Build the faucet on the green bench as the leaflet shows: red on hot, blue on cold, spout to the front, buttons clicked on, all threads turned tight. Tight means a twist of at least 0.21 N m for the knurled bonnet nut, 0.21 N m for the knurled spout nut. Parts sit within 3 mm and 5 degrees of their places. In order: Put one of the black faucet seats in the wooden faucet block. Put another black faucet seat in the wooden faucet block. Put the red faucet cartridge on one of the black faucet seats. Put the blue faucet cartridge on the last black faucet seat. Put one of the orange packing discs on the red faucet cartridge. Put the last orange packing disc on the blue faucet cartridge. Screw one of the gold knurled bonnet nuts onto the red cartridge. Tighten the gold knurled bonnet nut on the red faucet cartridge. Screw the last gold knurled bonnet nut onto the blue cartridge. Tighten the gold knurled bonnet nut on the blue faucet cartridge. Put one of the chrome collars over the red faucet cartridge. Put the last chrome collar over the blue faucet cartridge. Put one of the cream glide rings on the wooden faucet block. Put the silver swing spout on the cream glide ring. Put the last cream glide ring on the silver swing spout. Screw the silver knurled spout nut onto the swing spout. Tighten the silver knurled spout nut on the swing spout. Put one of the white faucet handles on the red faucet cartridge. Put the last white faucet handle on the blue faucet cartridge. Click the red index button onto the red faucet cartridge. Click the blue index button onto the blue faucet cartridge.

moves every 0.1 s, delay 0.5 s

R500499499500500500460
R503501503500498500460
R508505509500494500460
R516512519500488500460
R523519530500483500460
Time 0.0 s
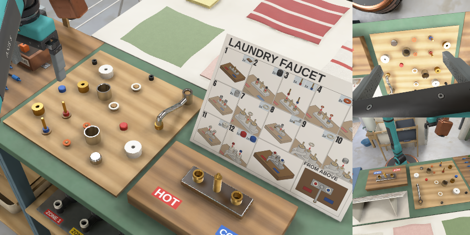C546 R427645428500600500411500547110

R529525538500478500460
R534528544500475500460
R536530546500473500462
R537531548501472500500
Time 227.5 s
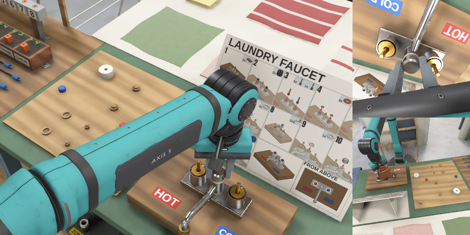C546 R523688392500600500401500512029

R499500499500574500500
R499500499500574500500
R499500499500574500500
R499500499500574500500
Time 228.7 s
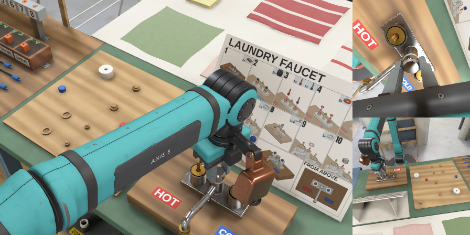C546 R523688391500600500587500550029

hold
R500500500500504500500
hold
hold
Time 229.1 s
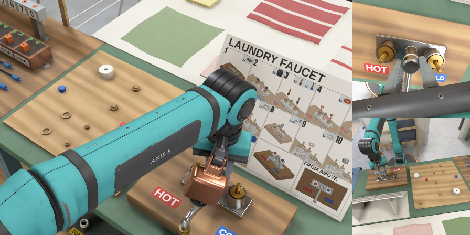C546 R523688391500600500595500469029

R500500500500500500510
R500500500501500500507
R499500499
hold
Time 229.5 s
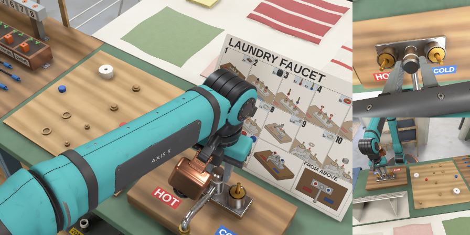C546 R523688391500600500587500451029

R499499499500493500500
R499499499500473500500
R499499499500452500500
R499498499500436500500
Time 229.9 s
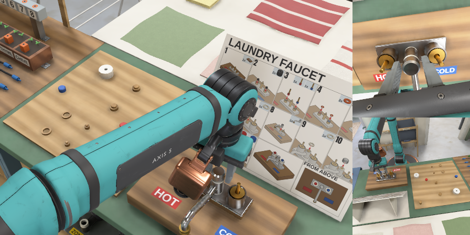C546 R523688392500600500587500451036

R499498499500430500500
R499498500500429499500
R499499500500429499500
R499499499500429499500
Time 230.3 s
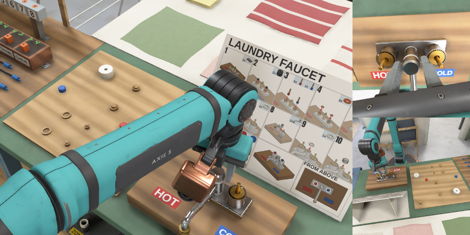C546 R523689391500600500593500464036

R499499499500429500500
R500499499500428500500
R500499499500428500500
R499499499501428500500
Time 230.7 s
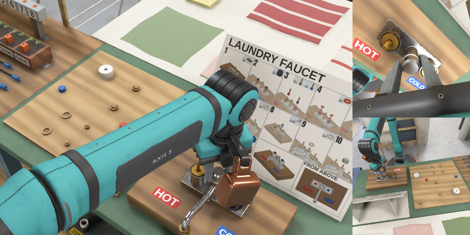C546 R523688391500600500592500540036

R499499499501429500500
R499498499501429500500
R499498500500429500500
R499498500500429500500
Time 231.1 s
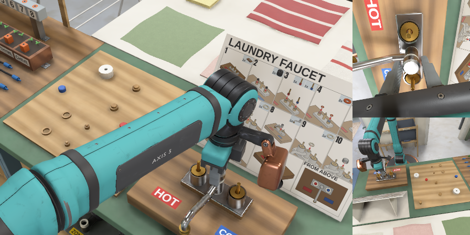C546 R523688391500600500534501594036

R499499500500429500500
R500499499501429500500
R500499499501429500500
R500499499501428500500
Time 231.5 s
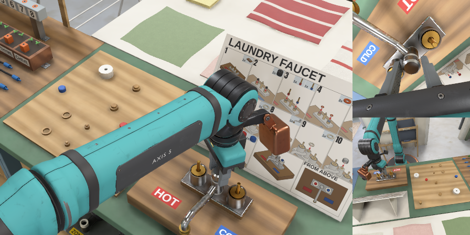C546 R523688391500600500455500589036

R499499499500428500500
R499499499500428500500
R499499499500429500500
R499499499500429500500
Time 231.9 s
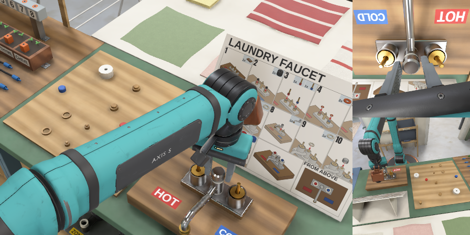C546 R523688392500600500404500529036

R499499500500429500500
R499498500500429500500
R500498500500430500500
R500499499499447500500
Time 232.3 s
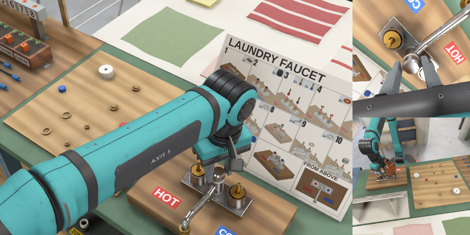C546 R523688391500600500413500450036

R500499499499469500482
hold
hold
hold
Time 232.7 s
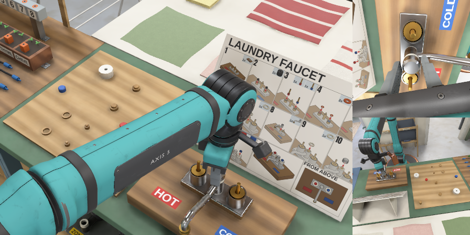C546 R523688391500600501476501403036

R499499499500501500500
R499499499500518500500
R499499499500540500500
R499499499500559500500
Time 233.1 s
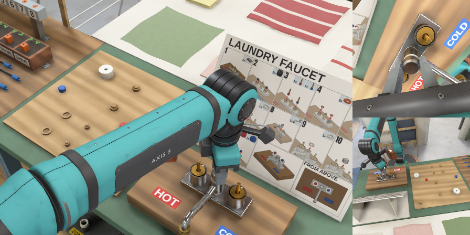C546 R523688391500600500513500401030

R499499499500568500500
R499499500500571500500
R499499500500572500500
R499499500500572500500
R499499500501571500500
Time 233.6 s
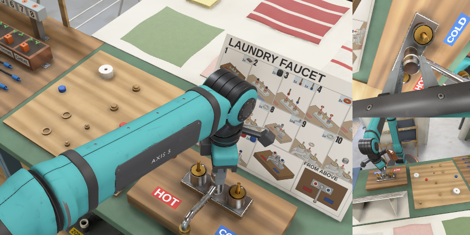C546 R523688391500600500497500400030

R499499500501571500500
R499499500500571500500
R500499500500571500500
R500499500500571500500
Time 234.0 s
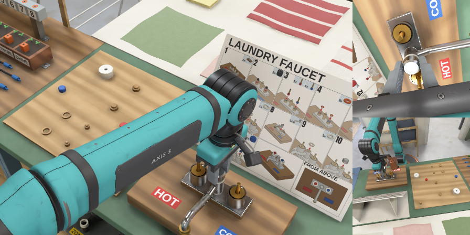C546 R523688391500600500427500431030

R500499500500572499500
R500499500500572499500
R500499500500572499500
R500499500500571499500
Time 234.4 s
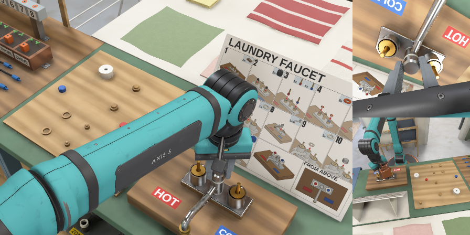C546 R523688391500600500400500505030

R500499500500571499500
R500499500500571499500
R500499499500572500500
R500499499500572500500
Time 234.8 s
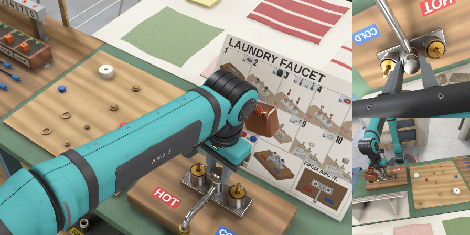C546 R523688391500600500435500576030

R500499499500571500500
R500499499499571500500
R500499499499571500500
R500499499500572500500
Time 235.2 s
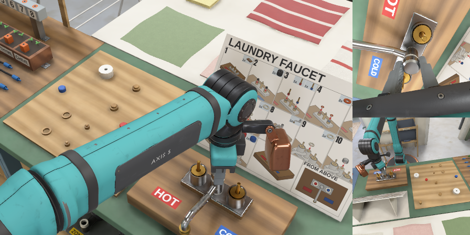C546 R523688391500600500511500599030

R500499499500572500500
R500499499500571500500
R500499499500561500500
R500499499500540500500
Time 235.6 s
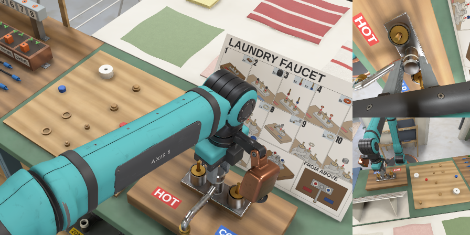C546 R523688392500600500580500561030

hold
hold
hold
hold
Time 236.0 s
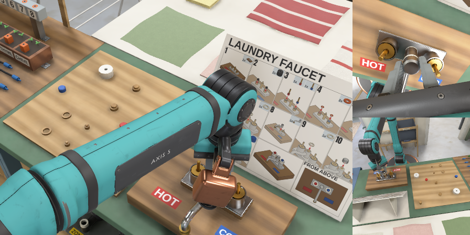C546 R523688392500600500599500484030

R499499499500500500510
R499499499500500500507
hold
hold
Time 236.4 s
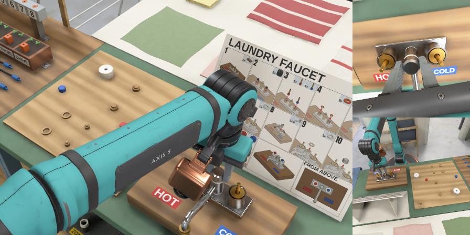C546 R523688392500600500587500451030

R499499499500498500500
R500499499500480500500
R500499499500458500500
R500498499500439500500
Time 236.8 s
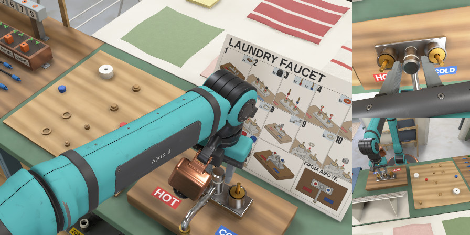C546 R523688391500600500587500451037

R499498499500431500500
R499499499500429500500
R499499500500429500500
R499499500500429500500
R499499500500428499500
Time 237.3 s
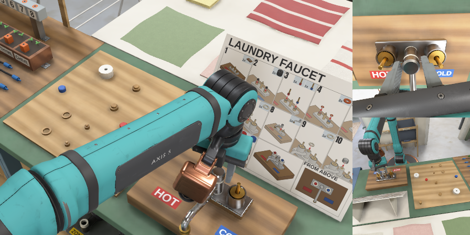C546 R523688391500600500594500467037

R499499499500428499500
R499499499501428499500
R499499499501429500500
R499499499500429500500
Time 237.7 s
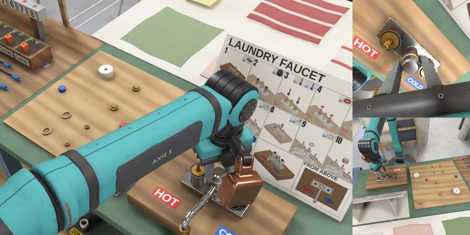C546 R523688391499600500590501544037

R499499499500429500500
R499499499500429500500
R499499499501429500500
R499498499501429500500
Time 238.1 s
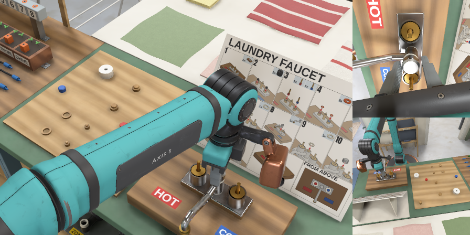C546 R523688392500600500530500595037

R499498499501428500500
R500499499500428500500
R500499500500429500500
R500499500500429500500
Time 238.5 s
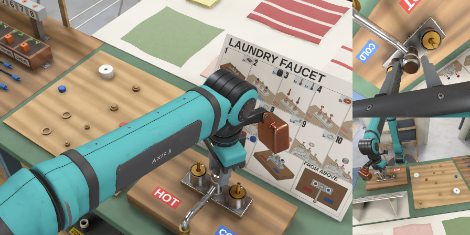C546 R523688391500600499451500587037

R499499500500429500500
R499499499500428500500
R499499499500429500500
R499499499500429501500
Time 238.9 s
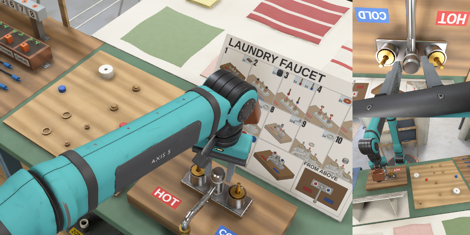C546 R523688391500600500403500525037

R499499499500429501500
R500499499500428500500
R500499500500441500500
R499499500500462500500
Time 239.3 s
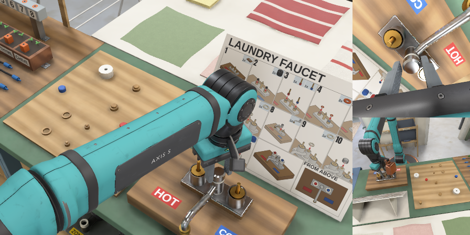C546 R523688391500600500415500447037

R499499500499483500482
hold
hold
hold
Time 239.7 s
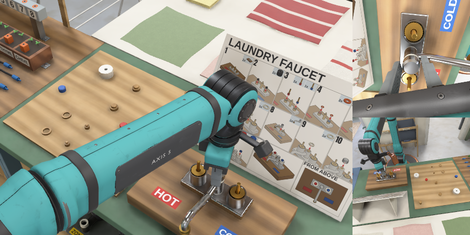C546 R523688391500600500480500402037

R499499499500512500500
R499499499500534500500
R499499499500555500500
R499499499500567500500
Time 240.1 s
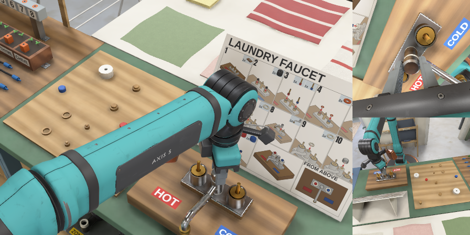C546 R523688391500600500514500401029

R499499499500570500500
R499499500500571500500
R499499500500571500500
R499499500500571500500
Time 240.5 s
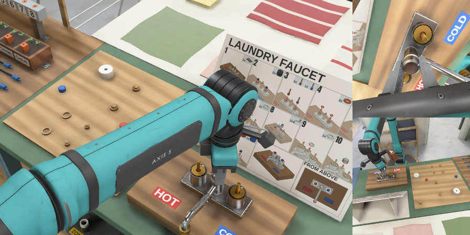C546 R523688391500600500494500400029

R499499500500571500500
R500499500500571500500
R500499500500572500500
R500499500500572500500
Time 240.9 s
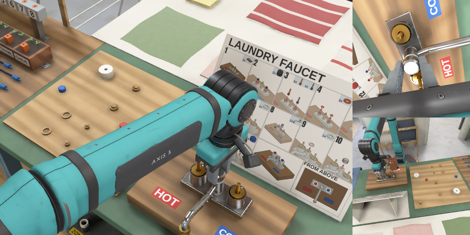C546 R523688391500600500425500434029

R500499500500572500500
R500499500500571500500
R500499500500571500500
R500499500500571500500
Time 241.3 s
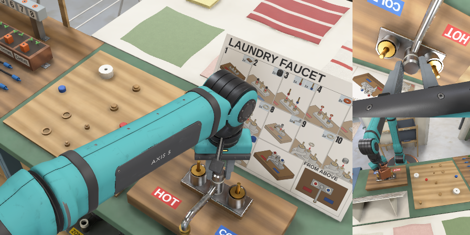C546 R523688391500600500400500509029

R500499500500572500500
R500499500500572500500
R500499499500571500500
R500499499500571500500
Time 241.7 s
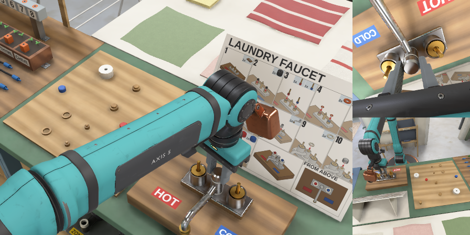C546 R523689391500600500438500579029

R500499499500571500500
R500499499500572500500
R500499499500572500500
R500499499500572500500
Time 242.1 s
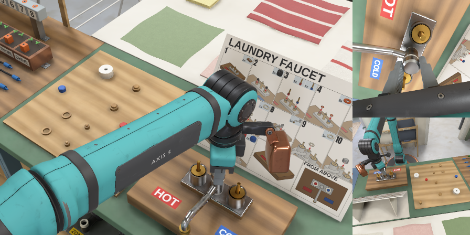C546 R523689391500600500515500599029

R500499499500571500500
R500499499500571500500
R500499499500566500500
R500499499500547500500
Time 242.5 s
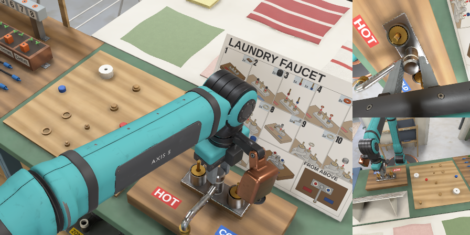C546 R523689392500600500582500557029

hold
hold
hold
hold
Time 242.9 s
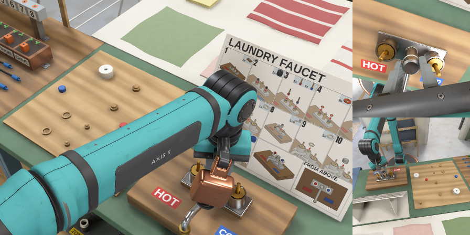C546 R523689392500600500598500480029

R499499499500500500510
R499499499500500500507
hold
R499499499500486500500
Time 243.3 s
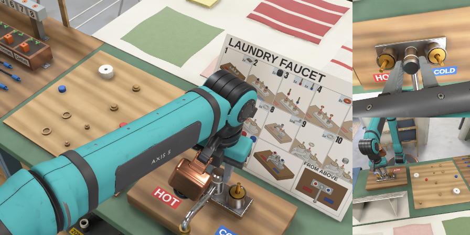C546 R523689392500600500587500451029

R500499499500464500500
R500498499500444500500
R500498500500433500500
R499499500500430500500
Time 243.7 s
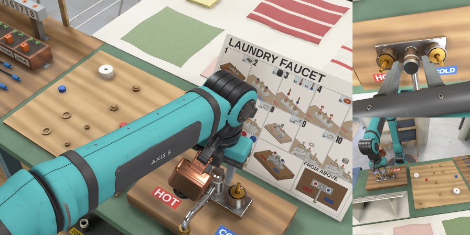C546 R523689391500600500587500451036

R499499500500429500500
R499499499500428499500
R499499499500428499500
R499499499500428499500
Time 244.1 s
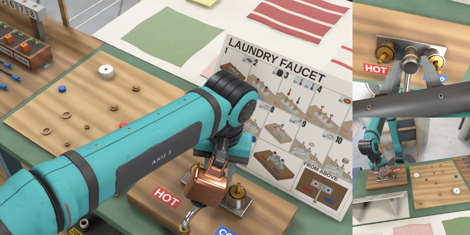C546 R523689391500600500599500489036

R499499499500429500500
R499499499500429500500
R499499499500429500500
R499499499501429500500
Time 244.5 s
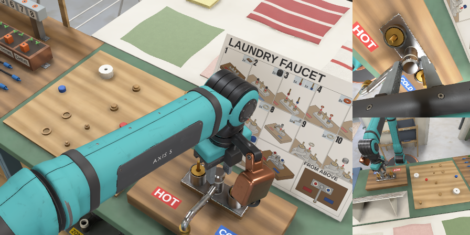C546 R523689392500600500577500564036

R499499499501429500500
R499499499501429500500
R499498499500428500500
R499498500500428500500
